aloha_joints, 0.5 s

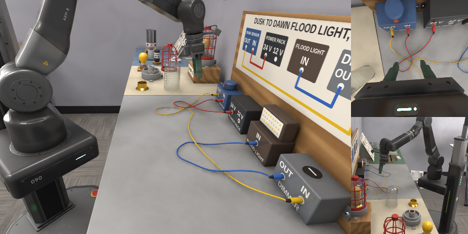R joints -76 37 75 -6 58 33, 286 538 948, 13 15 -98, 71 -71 -1, 58. Torso joints 386. Base. Camera 705 -166 1178, -52 71 -48, 79 62 5
[-1.319, 0.643, 1.305, -0.108, 1.019, 0.582, 0.53, 0.386, 0.000, 0.000, 0.000]

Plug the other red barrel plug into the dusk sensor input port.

[-1.337, 0.598, 1.345, -0.110, 1.030, 0.599, 0.53, 0.386, 0.000, 0.000, 0.000]
